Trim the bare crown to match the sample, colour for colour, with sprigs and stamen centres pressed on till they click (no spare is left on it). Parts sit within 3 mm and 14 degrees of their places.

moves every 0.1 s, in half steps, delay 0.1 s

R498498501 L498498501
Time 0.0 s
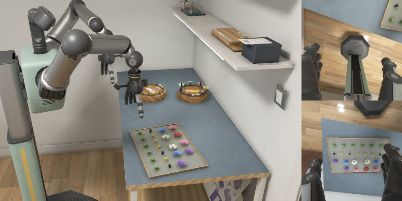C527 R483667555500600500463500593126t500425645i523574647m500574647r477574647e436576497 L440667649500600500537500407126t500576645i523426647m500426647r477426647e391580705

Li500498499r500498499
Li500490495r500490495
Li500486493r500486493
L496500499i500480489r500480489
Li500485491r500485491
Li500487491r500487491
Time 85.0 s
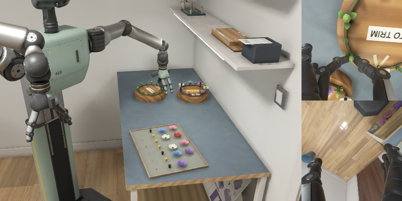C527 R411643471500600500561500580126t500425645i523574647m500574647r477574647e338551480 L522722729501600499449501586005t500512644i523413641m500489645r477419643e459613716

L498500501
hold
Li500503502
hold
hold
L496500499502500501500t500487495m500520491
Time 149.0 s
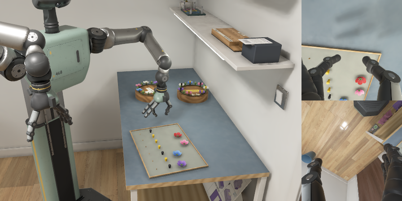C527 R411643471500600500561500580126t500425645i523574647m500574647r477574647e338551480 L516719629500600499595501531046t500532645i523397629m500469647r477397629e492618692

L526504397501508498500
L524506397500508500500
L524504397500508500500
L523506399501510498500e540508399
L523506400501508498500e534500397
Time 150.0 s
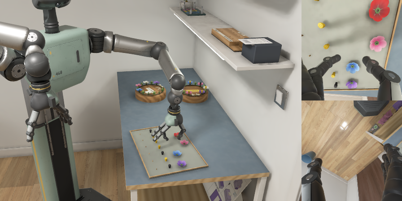C527 R411643471500600500561500580126t500425645i523574647m500574647r477574647e337551480 L530724572499600500599501515046t500532645i523397629m500469647r477398629e511627638

L524504401498508499500
L522504409501508498500
L520506418501508498500
L514514442499508498500
L506518469499506498500
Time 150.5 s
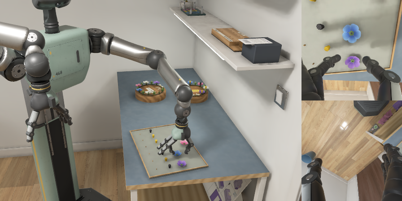C527 R411643471500600500561500580126t500425645i523574647m500574647r477574647e337551480 L536726545499600500600502507046t500532645i523397629m500469647r477397629e506629606

L503514490
hold
L499498504
hold
hold
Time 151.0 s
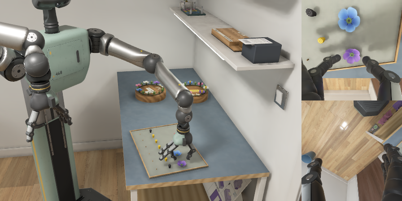C527 R411643471500600500561500580126t500425645i523574647m500574647r477574647e337551480 L537729540499600499600501505046t500532645i523397629m500469647r477397629e503630600

hold
L499498504
L498500506
L498500506
hold
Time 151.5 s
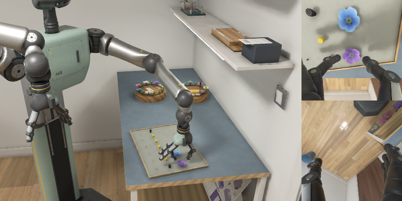C527 R411643471500600500561500580126t500425645i523574647m500574647r477574647e337551480 L537729540500600499600500505046t500532645i523397629m500469647r477397629e503630600

hold
L499502502500508500500
L499508502500518500500
L499510504500520500500
L499510504500516500500
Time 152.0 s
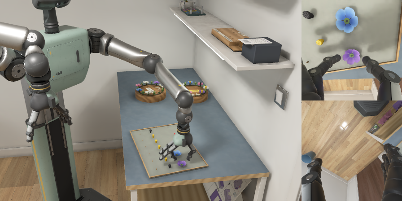C527 R411643471500600500561500580126t500425645i523574647m500574647r477574647e337551480 L537730540499600499600501498046t500532645i523397629m500469647r477397629e503630599

L498514501
L497518503500504500500
L499514504
L497510503
hold
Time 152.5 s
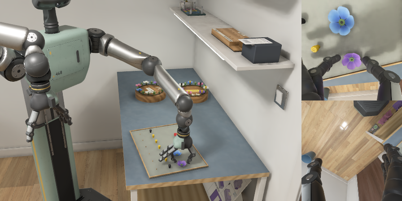C527 R411643471500600500561500580126t500425645i523574647m500574647r477574647e337551480 L538734540499600500599501490046t500532645i523397629m500469647r477398629e501633597

hold
L499498502
hold
hold
Lt500497500m500502500
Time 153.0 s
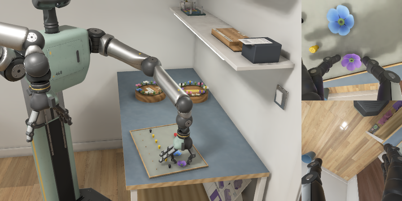C527 R411643471500600500561500580126t500425645i523574647m500574647r477574647e337551480 L538735540499600500599501490046t500532645i523397629m500469647r477397629e501633596

Lt500494500m500506500
Lm500509500
Lt500494500m500506500
Lt500494500m500506500
Lt500498499i500501501m500503499
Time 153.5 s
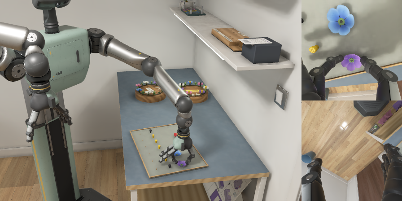C527 R411643471500600500561500580126t500425645i523574647m500574647r477574647e337551480 L538735540499600500599501490034t500527645i523397629m500475647r477397629e501633596

Li500502502r500502502
Li500503502
Li500502501
hold
Li500500501
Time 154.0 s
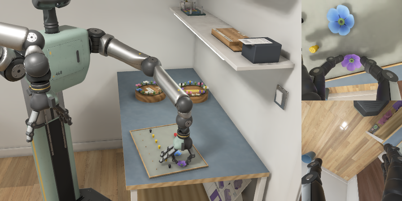C527 R411643471500600500561500580126t500425645i523574647m500574647r477574647e337551480 L538735540499600500599501490034t500527645i523401631m500475647r477399631e501633596

L497496503
L497486503
L498474506
L497466520498502499500
L494464540500506500500
L490472568500508500500
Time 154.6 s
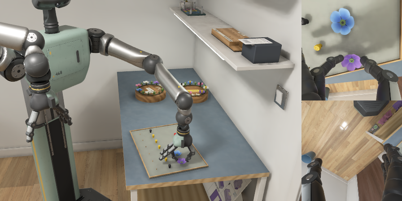C527 R411643470500600500561500580126t500425645i523574647m500574647r477574647e337551480 L537731541500600499599500489034t500527645i523401632m500475647r477399631e504630601

L485482593499508502500
L486488608499508502500e526482611
L486490608500510500500e515484606
L484490605500510500500e505490605
L485490604499510502500e501486598
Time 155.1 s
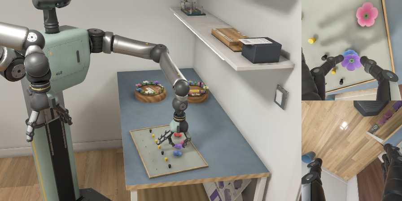C527 R411643471500600500561500580126t500425645i523574647m500574647r477574647e337551480 L535726566500600499598500481034t500527645i523401632m500475647r477399631e512626630

L485492604501510502500e494488594
L484490605501510502500e487488594
L484490605500508500500
L484490605500508500500
L484490605499510502500
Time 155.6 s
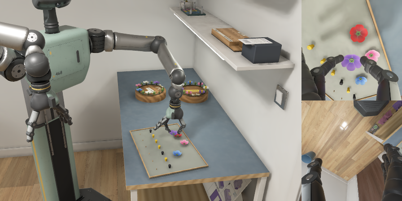C527 R411643471500600500561500580126t500425645i523574647m500574647r477574647e337551480 L531723594500600499596500472034t500527645i523401632m500475647r477399631e509622658

L485492604499510502500
L485492604502510501500
L483490601502510501500
L485490602500508500500
L485490602500508500500
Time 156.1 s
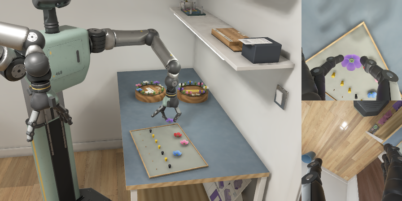C527 R411643471500600500561500580126t500425645i523574647m500574647r477574647e337551480 L528721623499600500593500463034t500527645i523401632m500475647r477399631e499618683

L482490605500510500500
L482490605500510500500
L485490604500508500500
L485490602500508500500
L485490602502510501500
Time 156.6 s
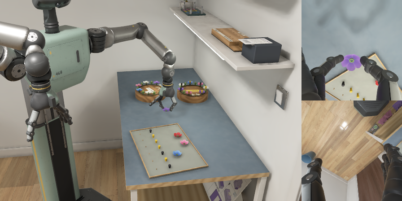C527 R411643471500600500561500580126t500425645i523574647m500574647r477574647e337551480 L525719652500600499589500455034t500527645i523401632m500475647r477399631e482613702

L485490602502510501500
Re502498499 L485490604500508500500e441488536
L485488604500508500500e441490534
L483490603500510500500e447488527
L482490605500510500500
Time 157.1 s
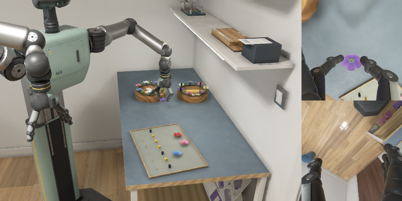C527 R411643471500600500561500580126t500425645i523574647m500574647r477574647e338551480 L522717681500600500585500448034t500527645i523401632m500475647r477399631e466609713

L483490601500508500500
L486490600501508498500
L485490604501510498500
L483490601500510500500e475490508
L486498583502508501500e486500505
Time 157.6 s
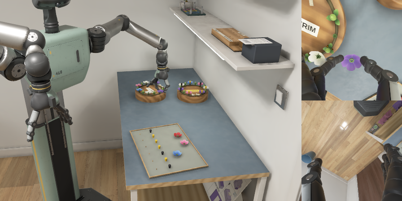C527 R411643471500600500561500580126t500425645i523574647m500574647r477574647e338551480 L519715710500600500580500440034t500527645i523401632m500475647r477399631e455604717

L491508558502506501500
L494512529
L496514507
L499508498
hold
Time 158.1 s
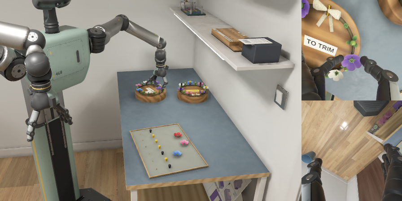C527 R411643471500600500561500580126t500425645i523574647m500574647r477574647e338551480 L517717723499600500577500436034t500527645i523401632m500475647r477399631e455605718

hold
hold
hold
L499498498
hold
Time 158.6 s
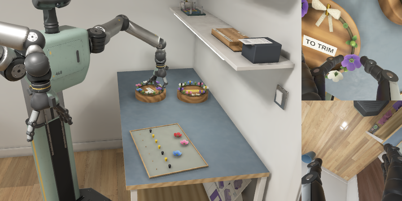C527 R411643471500600500561500580126t500425645i523574647m500574647r477574647e338551480 L517717723500600500577501436034t500527645i523401632m500475647r477399631e455605717

L497496497
hold
hold
hold
L498502499
L498506499
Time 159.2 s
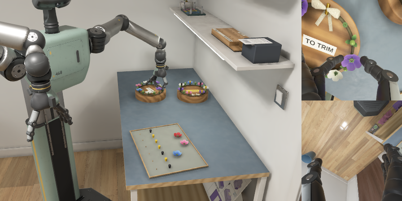C527 R411643471500600500561500580126t500425645i523574647m500574647r477574647e338551480 L517717723500600500577501436034t500527645i523401632m500475647r477399631e455605718

L498508499
L496508499
hold
hold
hold
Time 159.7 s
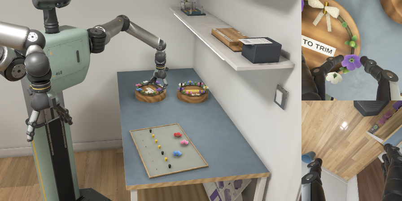C527 R411643471500600500561500580126t500425645i523574647m500574647r477574647e338551480 L517720723499600500577501436034t500527645i523401632m500475647r477399631e455605717

L498504501
L498510501
L498508499
hold
hold
